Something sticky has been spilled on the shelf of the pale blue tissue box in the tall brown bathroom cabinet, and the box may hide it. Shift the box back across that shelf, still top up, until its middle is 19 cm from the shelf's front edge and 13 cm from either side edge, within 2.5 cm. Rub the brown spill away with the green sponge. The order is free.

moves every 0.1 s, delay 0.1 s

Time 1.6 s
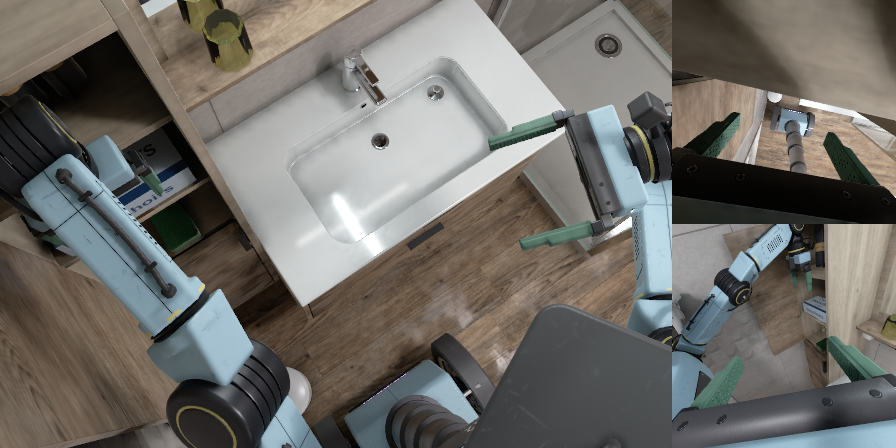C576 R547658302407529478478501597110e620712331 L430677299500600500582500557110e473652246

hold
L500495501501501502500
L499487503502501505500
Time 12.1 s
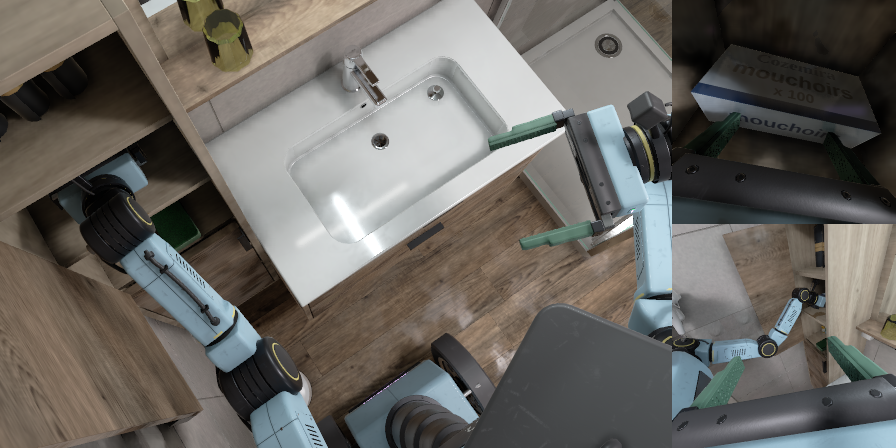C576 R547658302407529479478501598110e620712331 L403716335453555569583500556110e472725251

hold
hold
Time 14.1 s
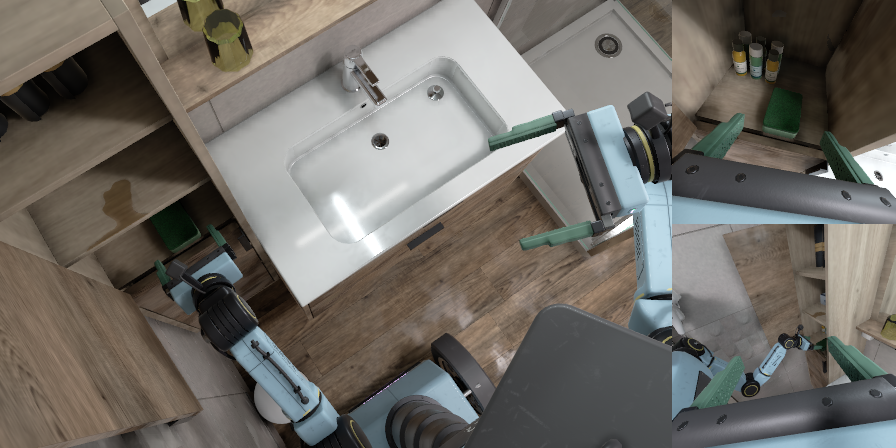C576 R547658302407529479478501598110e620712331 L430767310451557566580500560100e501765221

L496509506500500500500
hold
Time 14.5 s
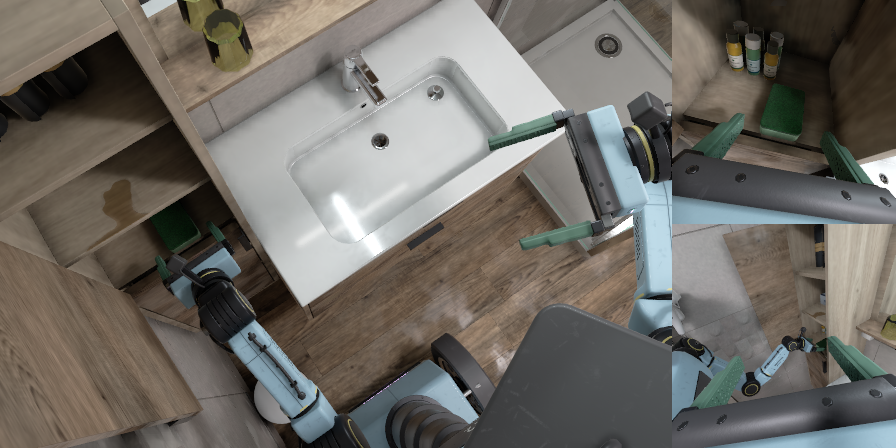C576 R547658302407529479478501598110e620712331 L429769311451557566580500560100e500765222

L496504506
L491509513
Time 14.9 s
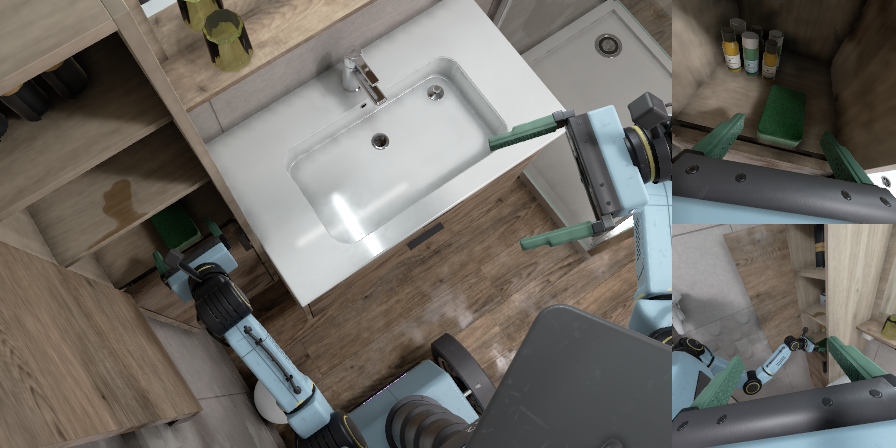C576 R547658302407529479478501598110e620712331 L425773316451557566580500560100e497763225

L486512521
L489509518
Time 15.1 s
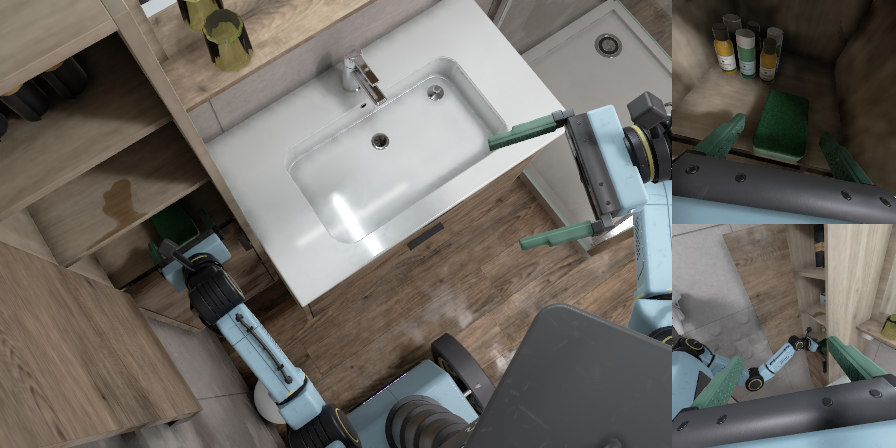C576 R547658302407529479478501598110e620712331 L422776321451557566580500560084e494760228

L490506514
L492504511
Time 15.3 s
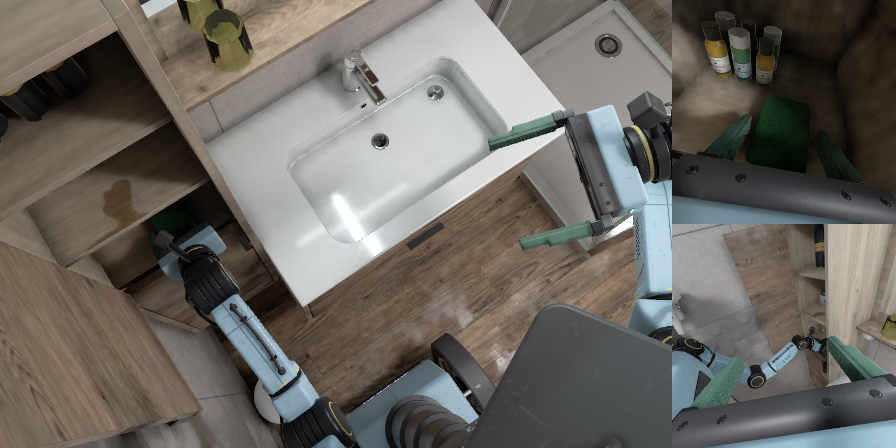C576 R547658302407529479478501598110e620712331 L420777324451557566580500560083e491758230

L495503507
hold
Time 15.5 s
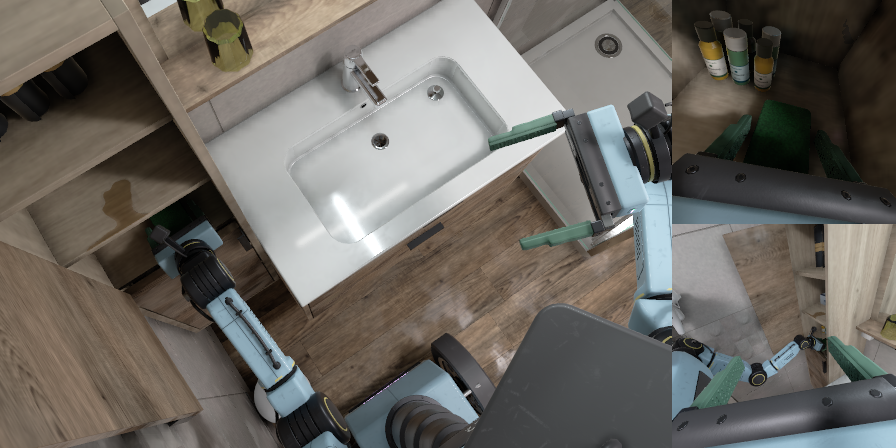C576 R547658302407529479478501598110e620712331 L418778326451557566580500560083e490757231

hold
L501500499500500500460
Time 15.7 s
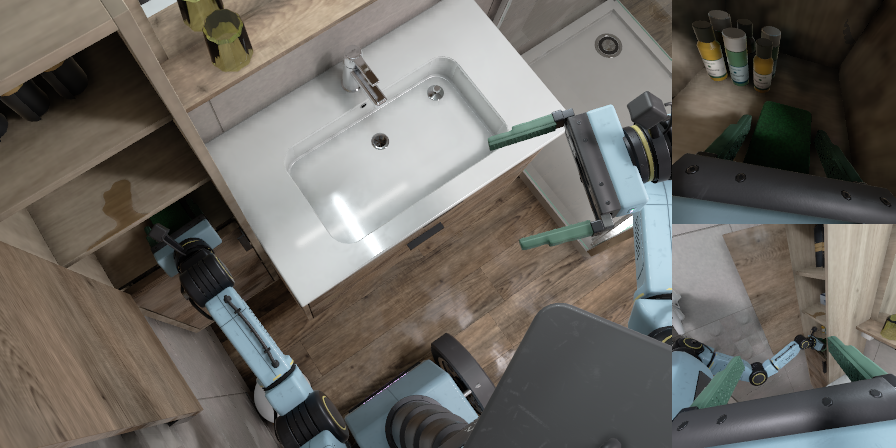C576 R547658302407529479478501598110e620712331 L418778326451557566580500560083e490757231

L500500500500500500460
L500500500500500500465
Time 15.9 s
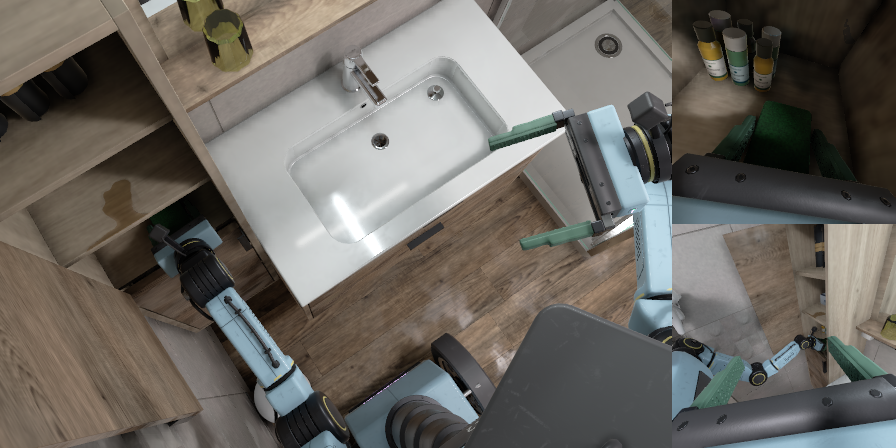C576 R547658302407529479478501598110e620712331 L418778326451557566580500560060e490757231

hold
hold
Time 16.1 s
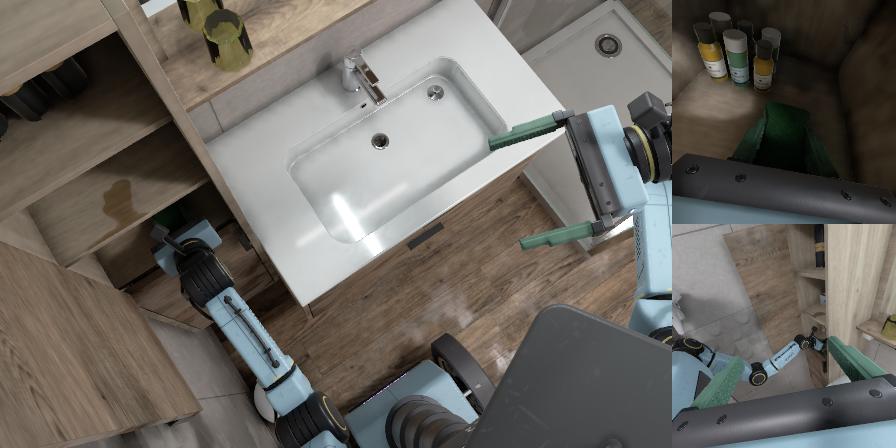C576 R547658302407529479478501598110e620712331 L418777326451557566580500560042e490757231

hold
hold
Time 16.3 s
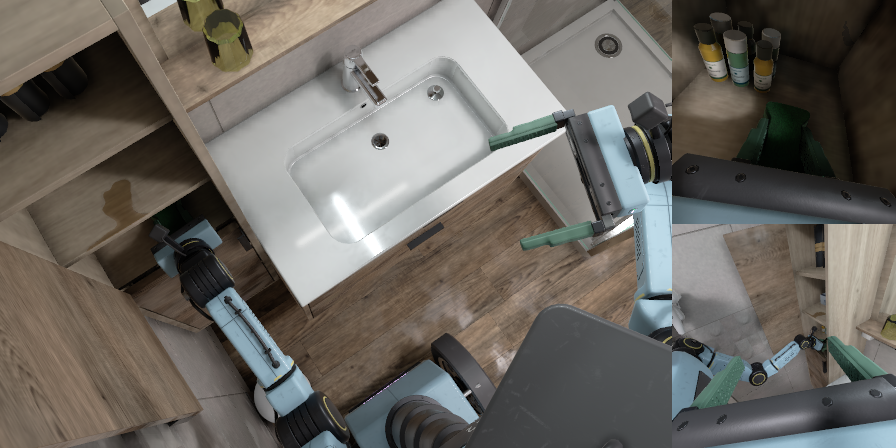C576 R547658302407529478478501598110e620712331 L418777326451557566580500560041e490757231

L500502500499500500496
hold
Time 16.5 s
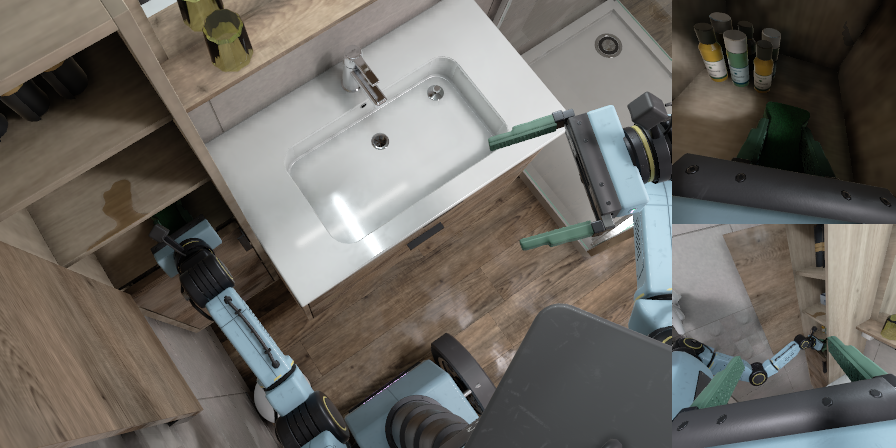C576 R547658302407529478478501598110e620712331 L418777326450557566580500560040e490757231

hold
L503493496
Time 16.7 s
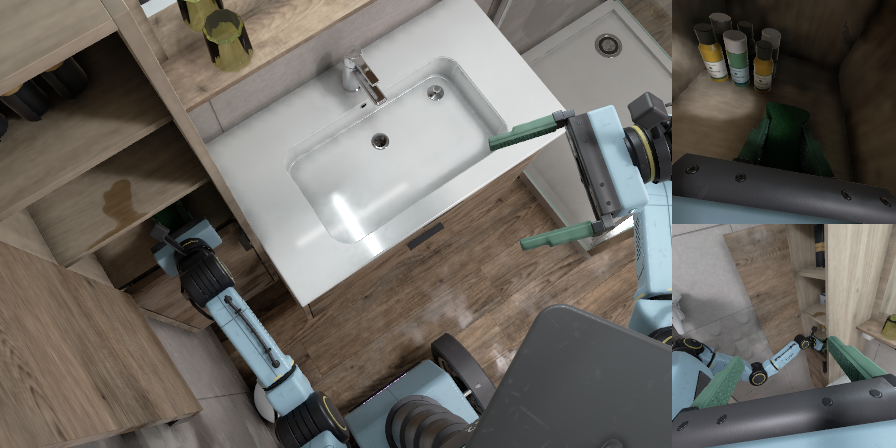C576 R547658302407529478478501598110e620712331 L418777326450557565580501560040e490757231

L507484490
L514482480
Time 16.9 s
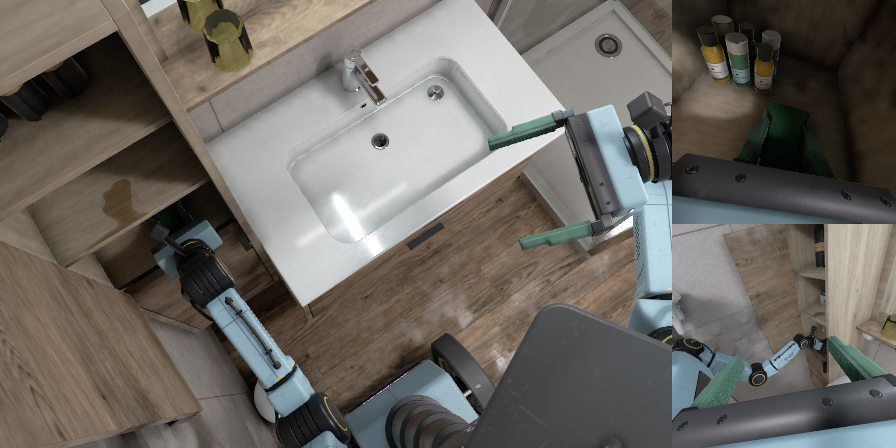C576 R547658302407529478478501597110e620712331 L420774324451557565580501560043e491758230

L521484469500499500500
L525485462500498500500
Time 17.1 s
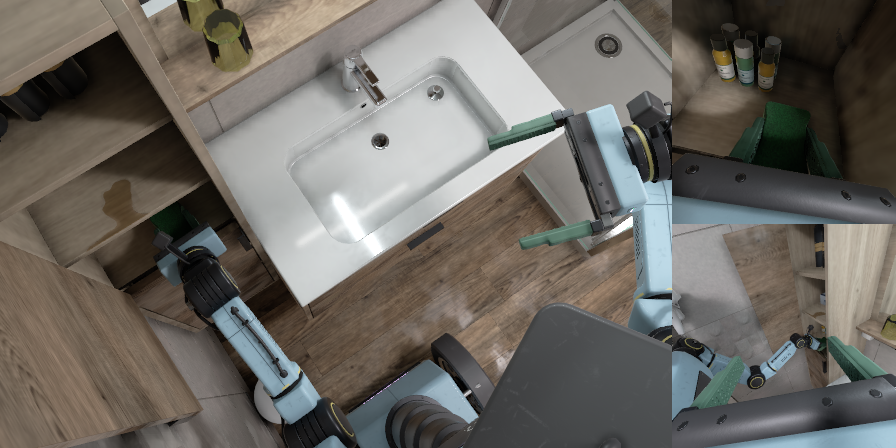C576 R547658302407529478478501597110e620712331 L424770317450557565580501560057e496762226

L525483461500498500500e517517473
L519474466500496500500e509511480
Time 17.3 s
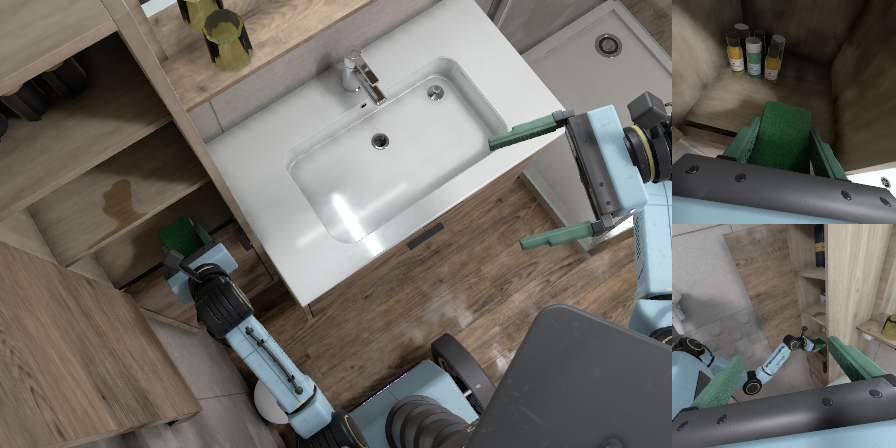C576 R547658302407529478478501597110e620712331 L430767309449557564579501562062e500766220

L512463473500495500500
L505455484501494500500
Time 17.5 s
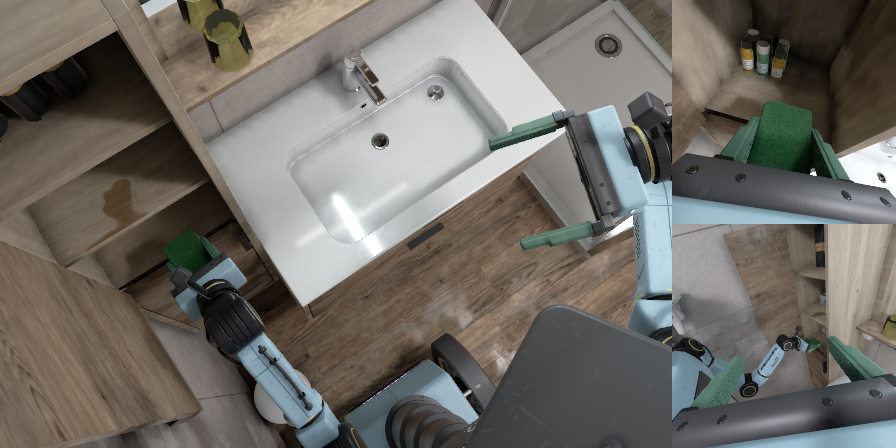C576 R547658302407529478478501597110e620712331 L433759302447557563576501564064e502767218

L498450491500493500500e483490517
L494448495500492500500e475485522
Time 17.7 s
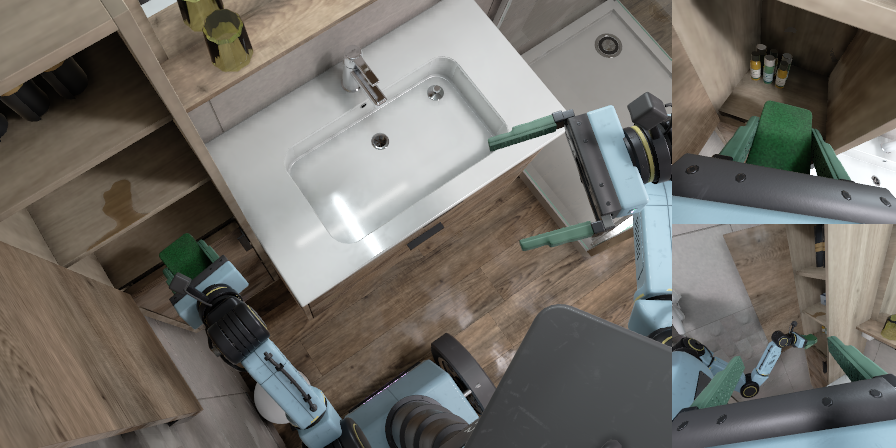C576 R547658302407529478478501597110e620712331 L433748300444557560573500568065e499765222

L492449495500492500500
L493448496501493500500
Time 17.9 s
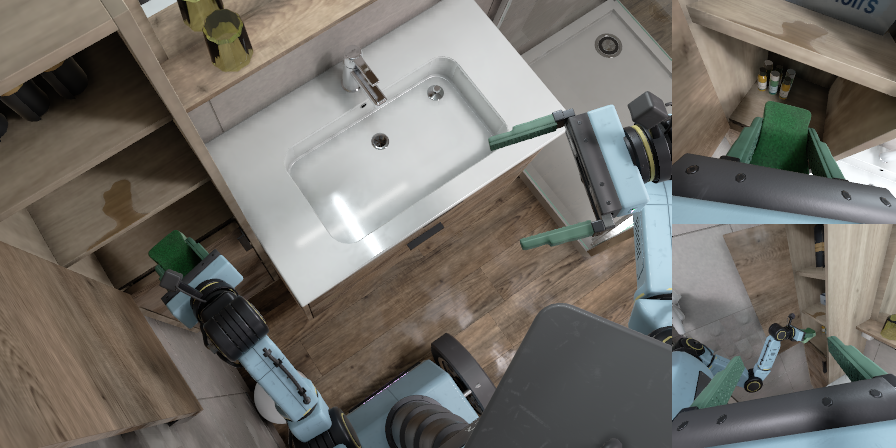C576 R547658302407529478478501597110e620712331 L431737299440557556569500573042e494760228

L494448498501493501500
L493449502501495501500
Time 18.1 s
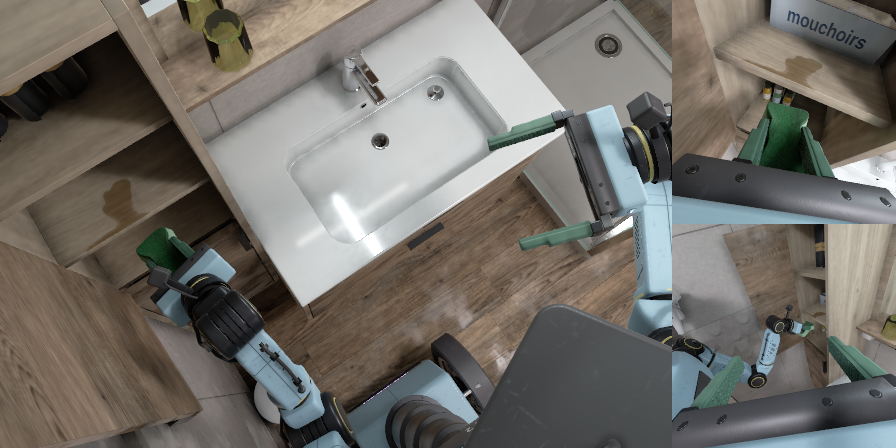C576 R547658302407529479478501598110e620712331 L430725299437556554565500576040e491755235

L491450505501497501500
L490452508501498501500
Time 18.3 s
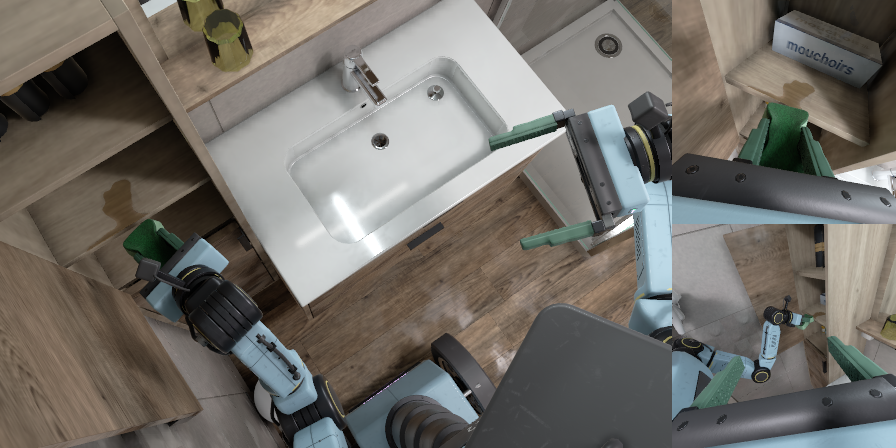C576 R547658302407529479478501598110e620712331 L428714300435555553563500578040e487748241

L490456510501499502500
L492466508
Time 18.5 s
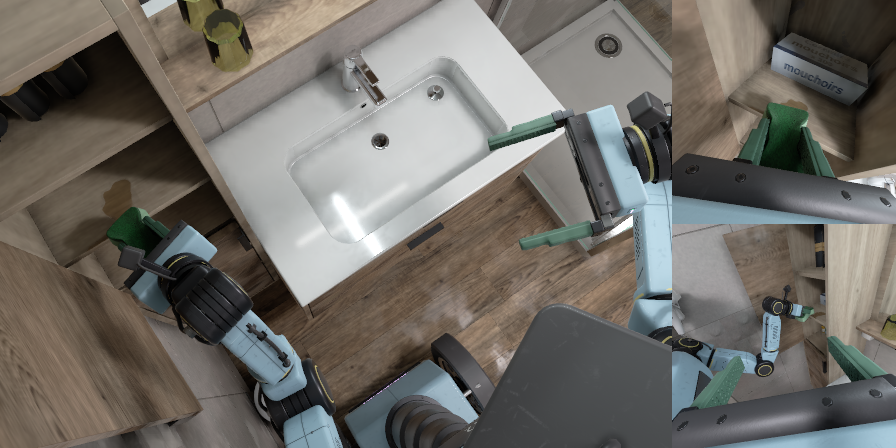C576 R547658302407529479478501598110e620712331 L426704302434554552562500578040e483740246

L495477505
L498489503
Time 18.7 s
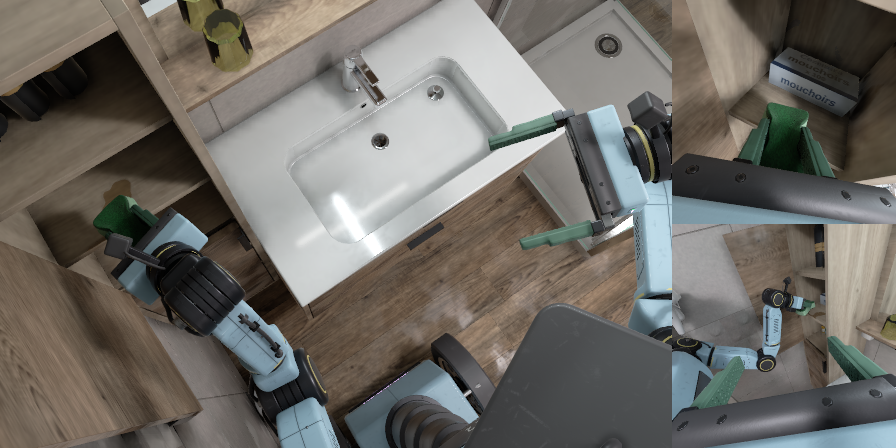C576 R547658302407529479478501598110e620712331 L425699303434554552562500579040e481736249

L499496501
hold
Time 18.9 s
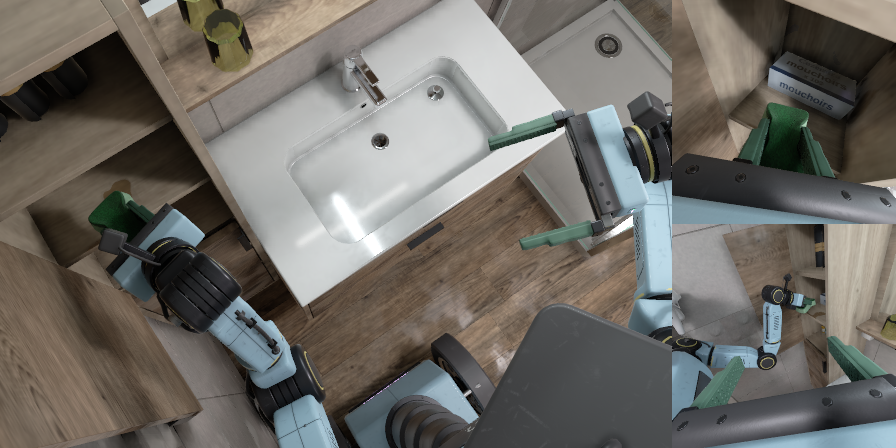C576 R547658302407529479478501598110e620712331 L424698303434554552562500579040e481735249

hold
L494505499500497500500
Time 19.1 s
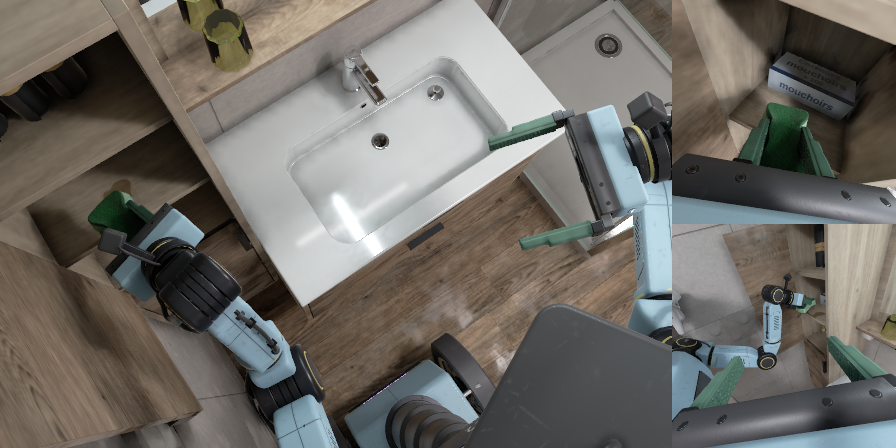C576 R547658302407529479478501598110e620712331 L424697303434553552562500578040e481735249

L487511498500493500500
L480517497500489499500
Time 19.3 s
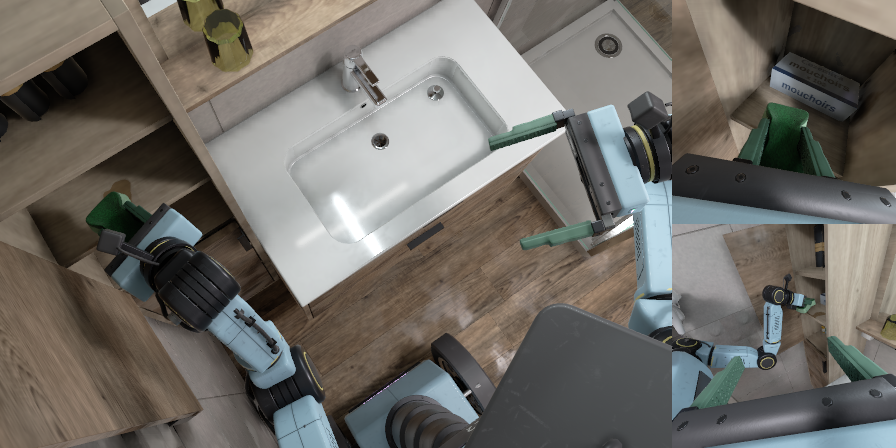C576 R547658302407529479478501598110e620712331 L422700303431554549558500582040e481736248

L475520496499486498500
L472523496499484498500
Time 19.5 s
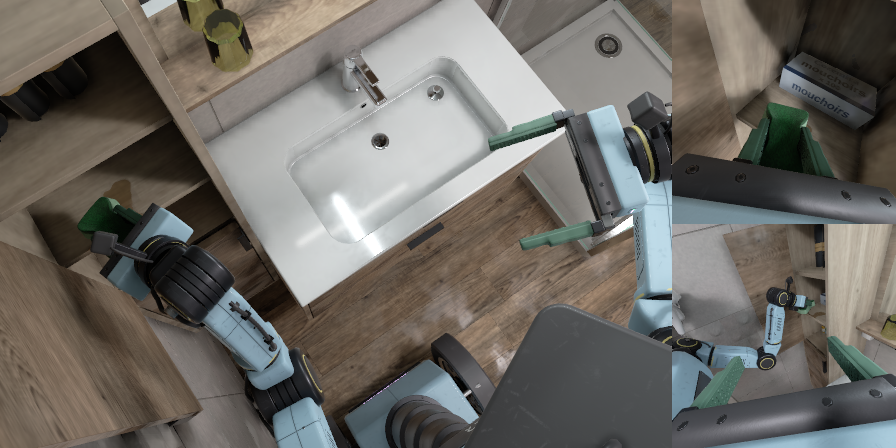C576 R547658302407529479478501598110e620712331 L416704302427555541549500587040e480737247

L472524495499484498500
L475524496499487498500
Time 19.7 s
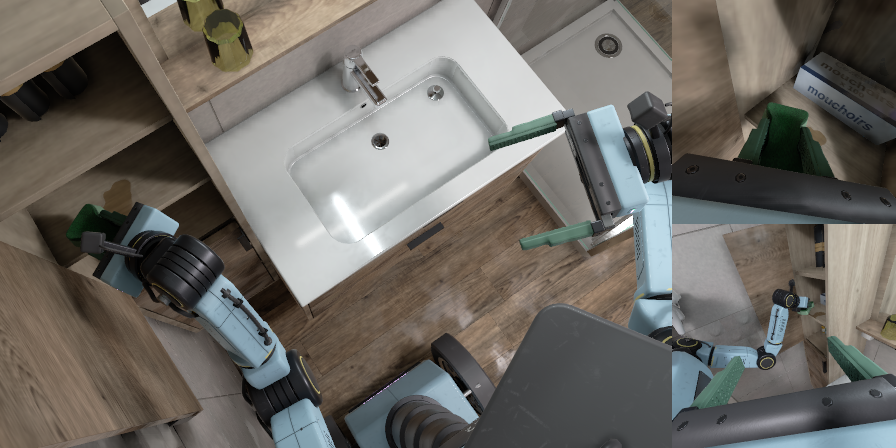C576 R547658302407529479478501598110e620712331 L410710301424556531538500593040e479737247

L481523498500490499500
L489521499500493499500
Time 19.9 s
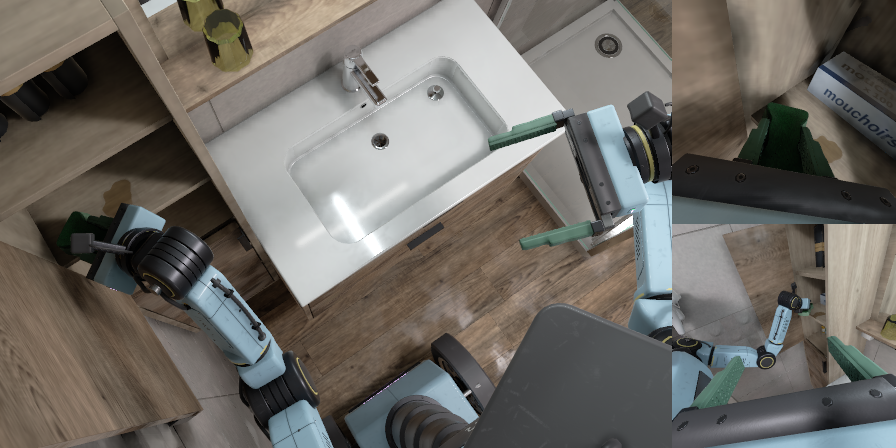C576 R547658302407529479478501598110e620712331 L405715300422557525530500595040e479738246

L495518501
L500510504500503500500
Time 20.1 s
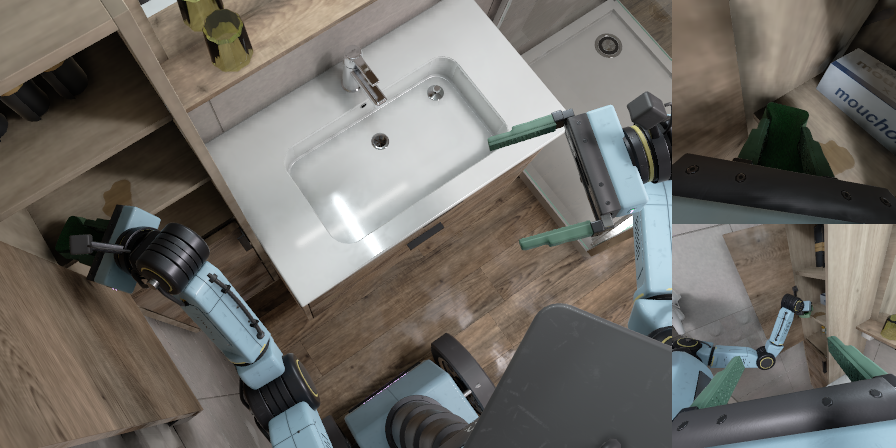C576 R547658302407529479478501598110e620712331 L404718300421557523528499596040e479739245

L503506507499508500500
L505505512499512500500
